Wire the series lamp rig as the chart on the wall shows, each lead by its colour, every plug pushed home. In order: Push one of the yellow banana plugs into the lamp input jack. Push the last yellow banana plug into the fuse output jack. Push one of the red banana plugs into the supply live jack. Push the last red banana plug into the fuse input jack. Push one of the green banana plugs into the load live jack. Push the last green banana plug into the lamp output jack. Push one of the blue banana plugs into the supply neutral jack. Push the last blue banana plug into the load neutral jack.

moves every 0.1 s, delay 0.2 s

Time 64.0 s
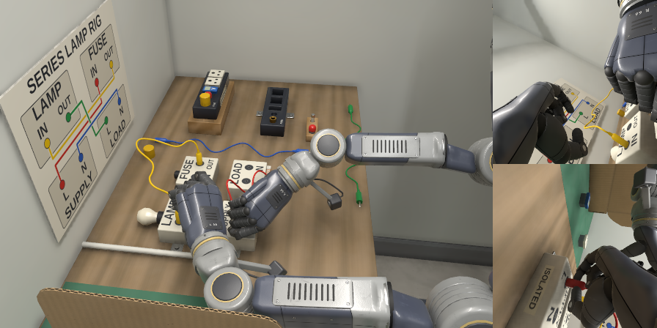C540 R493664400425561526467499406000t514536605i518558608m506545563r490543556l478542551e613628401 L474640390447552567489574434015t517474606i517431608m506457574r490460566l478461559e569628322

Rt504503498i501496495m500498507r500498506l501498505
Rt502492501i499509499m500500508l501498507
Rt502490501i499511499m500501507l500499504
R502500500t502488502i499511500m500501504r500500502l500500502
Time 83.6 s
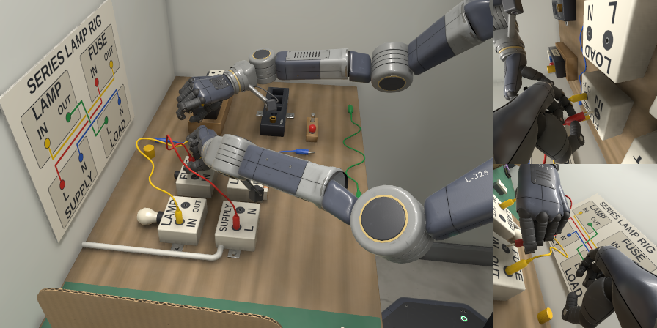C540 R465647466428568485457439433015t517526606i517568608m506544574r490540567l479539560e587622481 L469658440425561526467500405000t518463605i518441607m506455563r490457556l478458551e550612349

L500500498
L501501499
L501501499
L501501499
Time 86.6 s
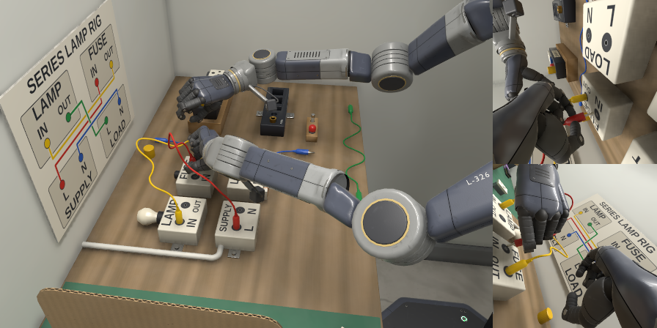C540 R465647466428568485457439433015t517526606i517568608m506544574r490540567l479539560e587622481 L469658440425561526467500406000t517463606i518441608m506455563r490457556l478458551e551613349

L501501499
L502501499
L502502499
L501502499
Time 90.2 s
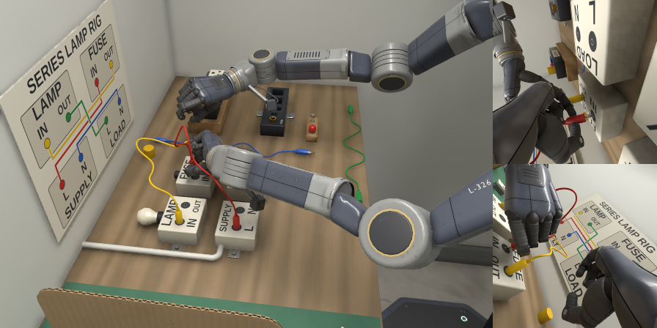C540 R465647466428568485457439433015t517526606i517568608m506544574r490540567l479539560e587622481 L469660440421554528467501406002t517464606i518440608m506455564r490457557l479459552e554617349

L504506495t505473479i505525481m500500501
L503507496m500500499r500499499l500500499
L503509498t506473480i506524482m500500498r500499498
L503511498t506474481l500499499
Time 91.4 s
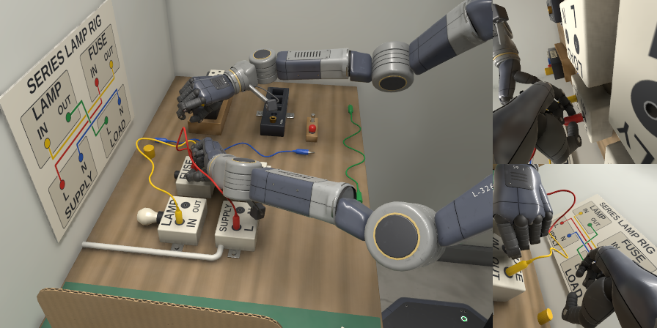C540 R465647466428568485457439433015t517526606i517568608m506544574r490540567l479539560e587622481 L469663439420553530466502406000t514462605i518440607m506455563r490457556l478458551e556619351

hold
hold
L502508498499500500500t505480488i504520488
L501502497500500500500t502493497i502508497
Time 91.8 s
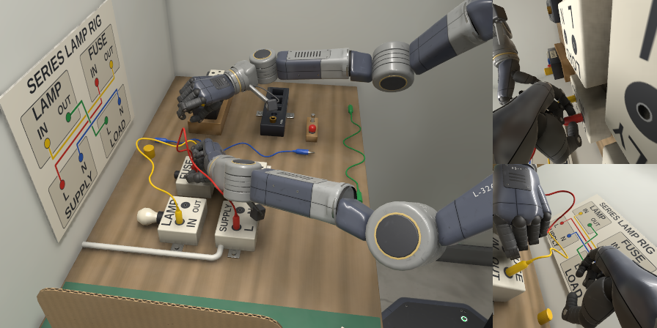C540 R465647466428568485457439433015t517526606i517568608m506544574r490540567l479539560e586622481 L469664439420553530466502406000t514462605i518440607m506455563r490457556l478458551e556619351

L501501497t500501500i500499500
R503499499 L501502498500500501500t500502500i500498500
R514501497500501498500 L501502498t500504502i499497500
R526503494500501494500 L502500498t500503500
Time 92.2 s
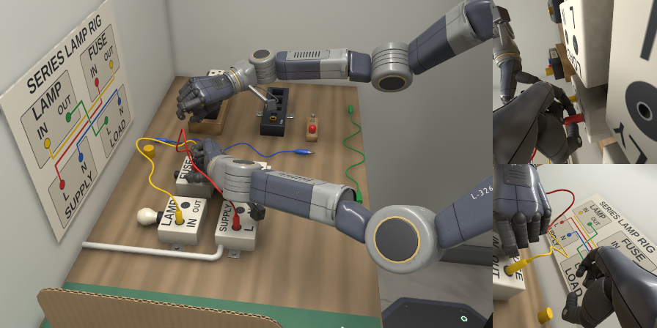C540 R465647466428568485457439433015t517526606i517568608m506544574r490540567l479539560e587623482 L469664439420552531466503406002t514464605i518439607m506455563r490457556l478458551e557620350

R535502492500503486500 L507492496i499499500
R540502489500504478500 L514485494
R537501489499504473500e512486526 L524476491t500501500m500500501r500500501l500500501
R531502491499503471500e499478525 L532470489500500499500t502502501m500501505r500501502l501502503
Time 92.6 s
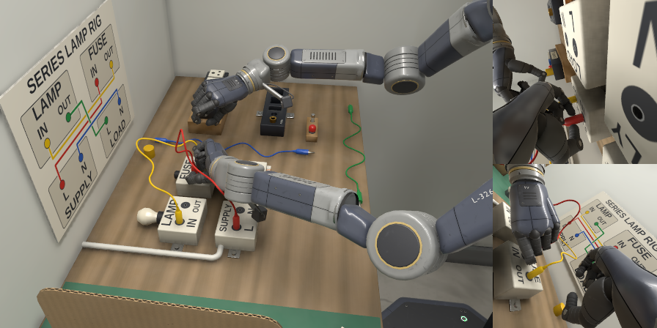C540 R479649463442581488443449435015t517526606i517568608m506544574r490540567l479539560e599626487 L472661438420552530466503406006t514467605i518437608m506455563r490457556l478458551e557621345

R528503493500503471500 L539466488501499497500i500499500m500500506r500502506l501503505
R528503493500503471500 L543463487503497494500t503502501m500500506r500501504l500501504
R531503492499503471500 L543462482505494491500t502502500m500500506l500500502
R536504491498503471500 L539463476507492489500m500501505r500500502l500500502
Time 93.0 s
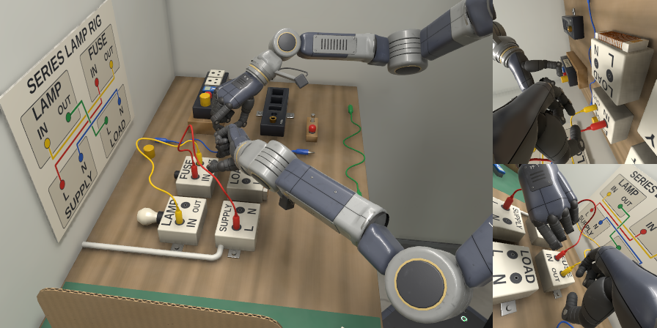C540 R492651460475596489426474438015t517526606i517568608m506544574r490540567l479539560e599619495 L485649434421554530467504406008t516468606i518436608m506456568r490459560l478461555e560622333

R542506490497504472500e496489507 L534466469509491488500m500500502
R548508488495506473500e504496506 L529469463510490488500m500500502r500500502
R555509488493511477500e523510504 L524473458512490489500m500500501r500500502l501500502
R561510488491517483500e543523501 L519477454513490491500r500500502
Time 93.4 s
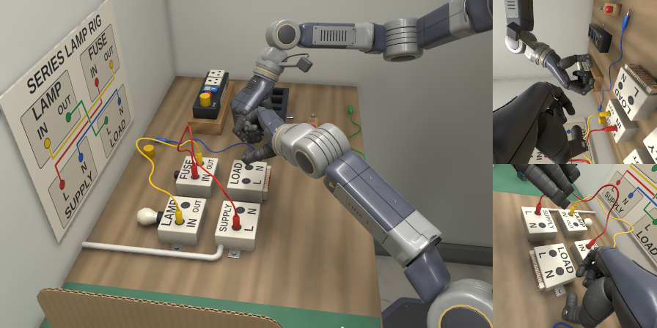C540 R510654457516598486418505443015t517526606i517568608m506544574r490540567l479539560e596613499 L502634422427562528480520404009t517470606i518436608m506456573r490459563l478461557e572631325

R558509490492520491500 L512482454513490493500
R552508491493522498500 L504487457512491494500r500501501
R545507491495522502500 L498491461511492495500r500501501
R533504492497518503500e554524467 L495494468509493496500
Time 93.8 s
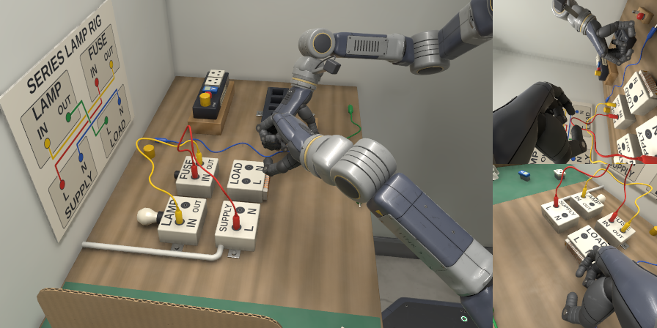C540 R535658451529590468408517464015t517526606i517568608m506544574r490540567l479539560e613622499 L508625403430565530498539408009t517470606i518436608m506457574r490459565l479461559e590639322

R524502494499514504500e543512475 L493497475507495498500
R521503496501512505500e540504482 L492499479506495499500
R520502496501512505500e539491499 L492499479506495499500
R521502496501512505500e536465533 L493498479507495499500
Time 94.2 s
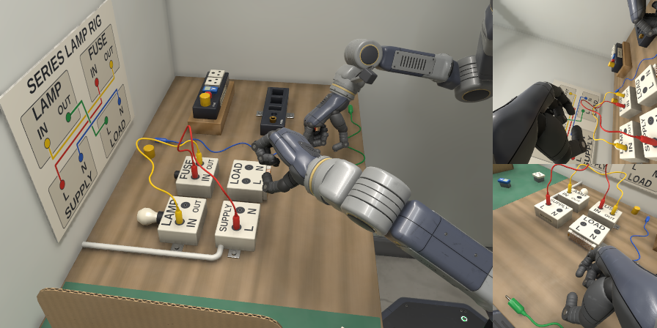C540 R549660448512590459401509491015t517526606i517568608m506544574r490540567l479539560e643633483 L505623390430564531509552415009t517470606i518436608m506457574r490460566l479461559e601642324

R527505494501512504500e532445552 L489499474509493499500
R533508492501511504500e523439549 L484500469511491500500
R533509490500510504500e514447535 L482500466511491501500
R524512488e505471518 L480500462510492501500
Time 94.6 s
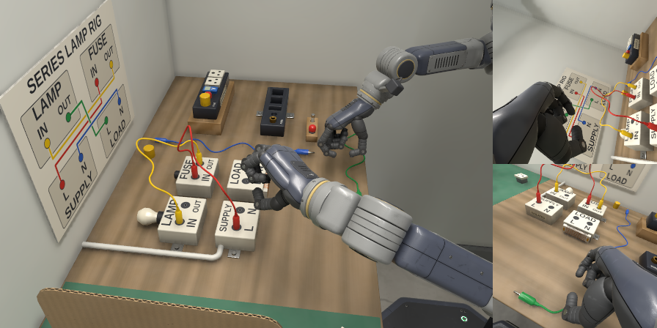C540 R558662446500592460400503507015t517526606i517568608m506544574r490540567l479539560e655620495 L501622380428562533517561422009t517470606i518436608m506457574r490460566l479461559e604643326

R513514488499502501500e499493505 L478500460508493501500
R505511493e497501501 L480500466505496501500
Re498500501 L486500476
L494499488501499500500
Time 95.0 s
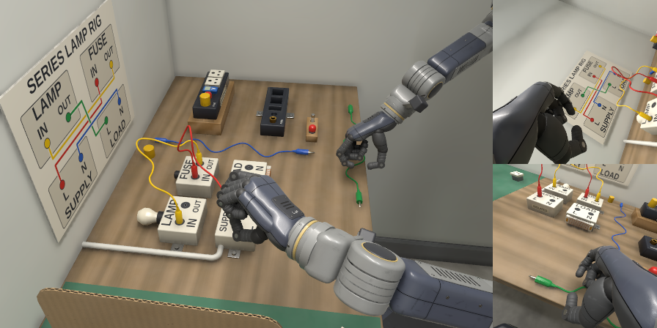C540 R566667442494591459401500514015t517526606i517568608m506544574r490540567l479539560e658606504 L490622363424556533524571434009t517470606i518436608m506457574r490460566l479461559e603642323

hold
hold
hold
hold
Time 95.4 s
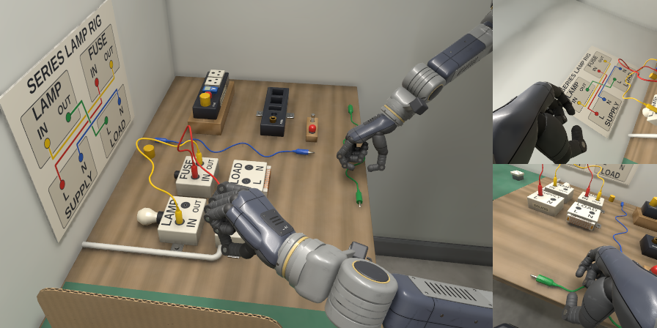C540 R566668442494591459401500514015t517526606i517568608m506544574r490540567l479539560e658606504 L489622360424556533524572435009t517470606i518436608m506457574r490460566l479461559e602641322

L501500499
hold
R500500500
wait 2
R501500499
hold
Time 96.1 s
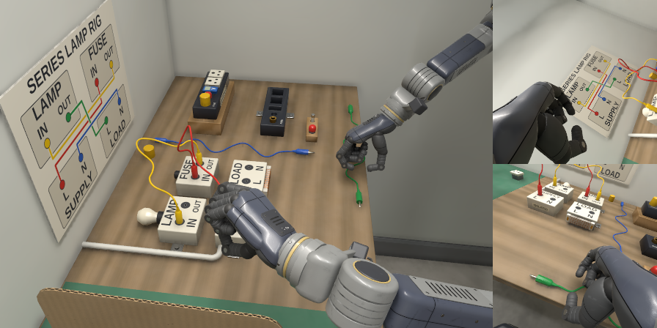C540 R566668442494591459401500514015t517526606i517568608m506544574r490540567l479539560e658606505 L489622360424556533525572435009t517470606i518436608m506457574r490460566l479461559e602641322

R500502494e497505498
R498505484e491514495
R497507478e486520493
R497509477501501500500e483518495
R498512478e464506510
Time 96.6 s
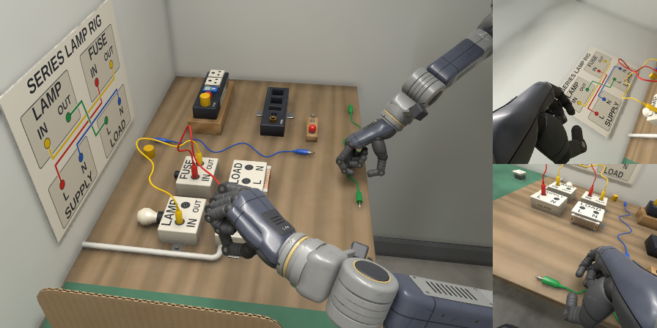C540 R565669437494591459401500514015t517526606i517568608m506544574r490540567l479539560e656609503 L489622360424556533525572435009t517470606i518436608m506457574r490460566l479461559e603641322

R498512484e440486527
R498508493500500501500e447481524
Re476490510
hold
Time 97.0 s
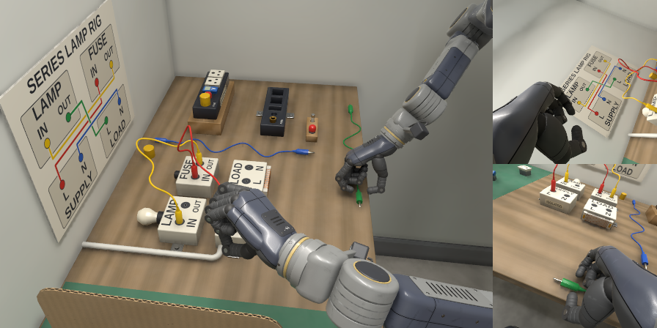C540 R564674429494592460401500514015t517526606i517568608m506544574r490540567l479539560e640611508 L489622360423556532525572435009t517470606i518436608m506457574r490460566l479461559e602641322

hold
hold
R500500500t500501500i500498500
R499502500t500505500i500495500
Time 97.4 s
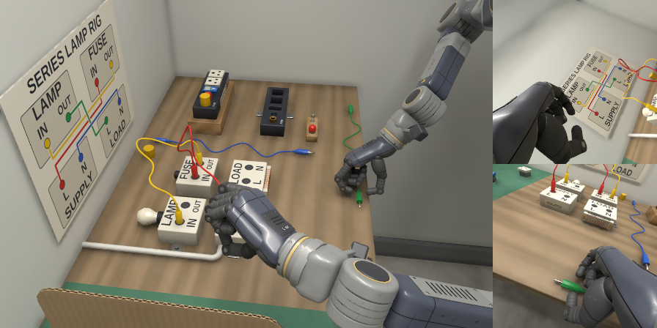C540 R564674429494591460401499515015t517526606i517568608m506544574r490540567l479539560e634608511 L489622360423556533525572435009t517470606i518436608m506457574r490460566l479461559e602642322

R499502499
Ri500495500
Ri500495500
Rt500501500i500495500
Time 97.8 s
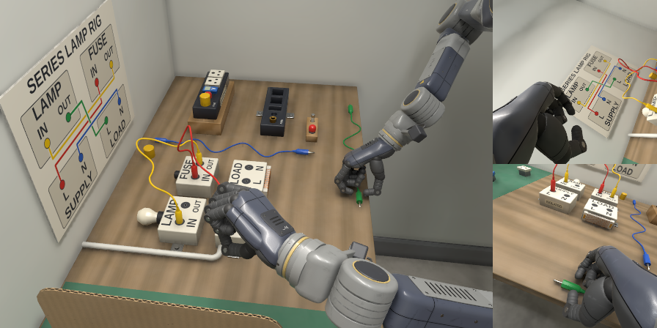C540 R563675429494591460401500515009t517530606i518564608m506544574r490540567l479539560e634609510 L489622360424556533525572435009t517470606i518436608m506457574r490460566l479461559e602642322

Rt501502500i501495500
Rt501503500i501495500
Rt500504500i500495500
Ri501495500
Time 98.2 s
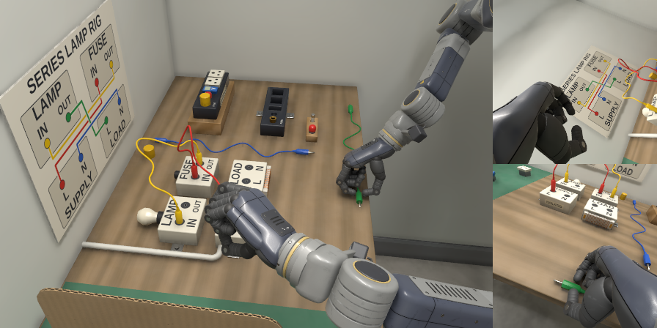C540 R563675429494591460401500515004t518532606i518559608m506544574r490540567l479539560e634609510 L489622360424556533525572435009t517470606i518436608m506457574r490460566l479461559e602642322

Rt500501499i500498499r500500499
Rt501508495i502491494m500500497r500500498l500500498
R501502500t502516491i503486490r500500497l500500497
Rt502518489i503485489m500500497r500500497l501500497
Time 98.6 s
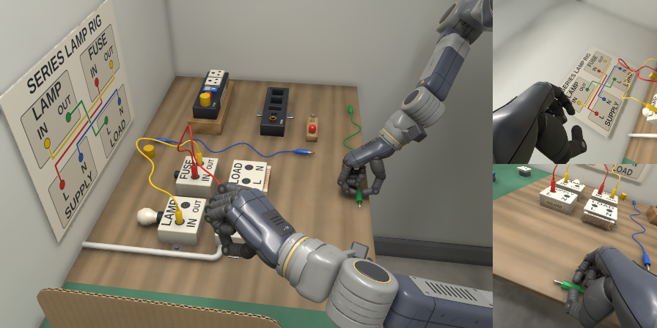C540 R563675429494591460401500515002t518533607i519556608m506544574r490540566l479539560e634609510 L489622360424556533525572435009t517470606i518436608m506457574r490460566l479461559e602642322

Rt501513493i502490495m500500497r500500497l501500497
Rt500509496i501492497m500500497r500500497
Rt500506498i501495499m500500497r500500497l500500498
R501500500t499497502i499502503m500500505r500501504l500500504
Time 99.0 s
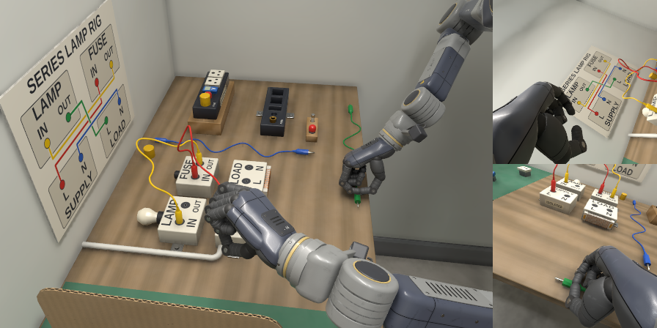C540 R563675429494591460401499515000t519539603i520550604m507544570r490540563l479539556e634609510 L489622360424556533525572435009t517470606i518436608m506457574r490460566l479461559e602642322

Rt499500500i499500501m500500504r500501504l500500503
Rt499502500i498499501m500500503r500501502
Rm500500499l500501499
Ri500499500m500500498
